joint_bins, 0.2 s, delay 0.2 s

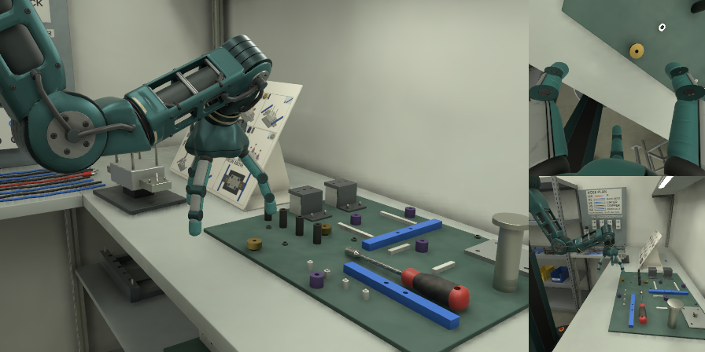R joints -1 16 96 42 -108 102, 459 75 94, 1 -1 -100, 7 -100 1, 148, tips 0 -84 153, 73 42 153, -73 42 153. Torso joints 805. Base. Camera 55 -615 361, 56 79 -26, 81 -58 0

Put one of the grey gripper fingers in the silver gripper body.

129 126 131 128 128 130 255 128 128 128 128 128 128 128 128 128 128 128 128 128
